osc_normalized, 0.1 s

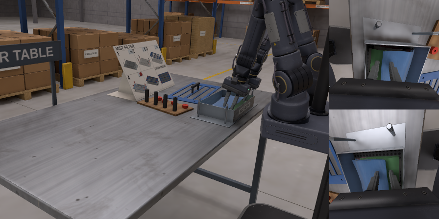R 323 -53 58, 23 0 -97, -97 0 -23, 26. L 322 117 59, 23 1 -97, 97 1 23, 26. Base. Camera -135 1411 491, 50 -80 -33, -84 -54 5

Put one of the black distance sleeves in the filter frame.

[-0.006, -0.001, -0.001, 0.001, 0.074, -0.001, 0.52, -0.008, -0.001, -0.001, -0.003, 0.080, 0.001, 0.53, 0.000, 0.000, 0.000]
